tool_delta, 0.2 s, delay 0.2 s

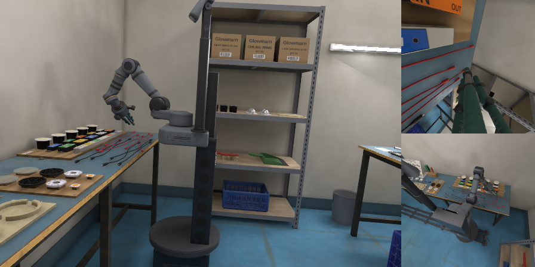R -475 263 1968, 27 59 76, -72 -40 56, 24. Base. Camera 1124, 1 16 99, 100 -6 0

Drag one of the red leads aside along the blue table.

R488498528486495495500 B500500500
